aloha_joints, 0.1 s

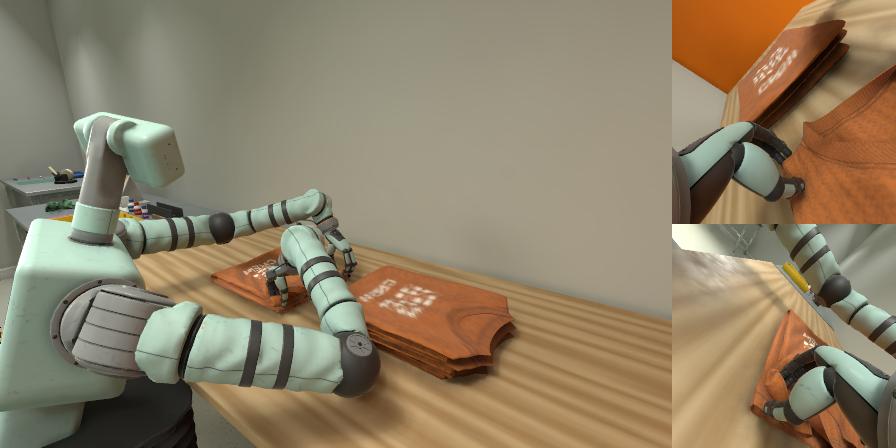R joints 77 47 -42 117 112 -85 13, 466 -7 30, 0 8 -100, 0 100 8, 30, tips 12 20 105, 17 64 105, 4 60 105. L joints 96 33 -47 58 115 -90 -8, 687 38 30, -2 5 -100, -28 96 6, 29, tips 12 -19 105, 18 -60 105, 3 -60 105. Torso joints 92. Base. Camera 116 -733 437, 57 78 -27, 80 -60 -4
[1.676, 0.584, -0.815, 1.004, 1.999, -1.577, -0.138, 0.36, 0.012, -0.019, 0.105, 0.018, -0.060, 0.105, 0.003, -0.060, 0.105, 1.350, 0.813, -0.725, 2.038, 1.948, -1.485, 0.226, 0.37, 0.012, 0.020, 0.105, 0.017, 0.064, 0.105, 0.004, 0.060, 0.105, 0.092, 0.000, 0.000, 0.000]

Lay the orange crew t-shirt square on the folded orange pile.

[1.694, 0.570, -0.828, 0.981, 1.998, -1.592, -0.126, 0.45, 0.012, -0.016, 0.105, 0.018, -0.063, 0.105, 0.003, -0.063, 0.105, 1.329, 0.817, -0.706, 2.036, 1.959, -1.473, 0.192, 0.50, 0.012, 0.014, 0.105, 0.017, 0.067, 0.104, 0.004, 0.065, 0.105, 0.092, 0.000, 0.000, 0.000]
